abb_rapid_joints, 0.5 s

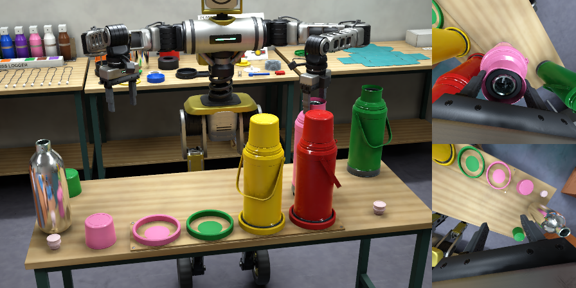R joints 101 57 -83 77 -88 106 -15, 491 -381 410, 1 0 -100, 59 -81 0, 68. L joints 96 56 -91 108 -85 94 89, 422 244 333, 0 1 -100, -60 80 1, 75. Torso joints 467. Base. Camera 2063 -329 973, -90 13 -41, 15 99 -1
T_ROB_R: MoveAbsJ [100.6,56.6,-83.4,76.8,-87.8,106.2,-15.2], vmax, fine, tool0;
T_ROB_R: g_MoveTo 68.0;
T_ROB_L: MoveAbsJ [96.5,55.8,-90.6,107.6,-85.1,94.2,88.6], vmax, fine, tool0;
T_ROB_L: g_MoveTo 74.9;
Set_torso [467.0];
Set_base [0.0,0.0,0.0];

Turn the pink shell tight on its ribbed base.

T_ROB_R: MoveAbsJ [100.7,56.0,-83.4,76.0,-87.8,106.4,-15.3], vmax, fine, tool0;
T_ROB_L: MoveAbsJ [93.6,56.6,-90.3,108.1,-86.9,92.0,60.9], vmax, fine, tool0;
T_ROB_L: g_MoveTo 64.9;
Set_torso [465.8];
Set_base [0.1,0.1,0.0];
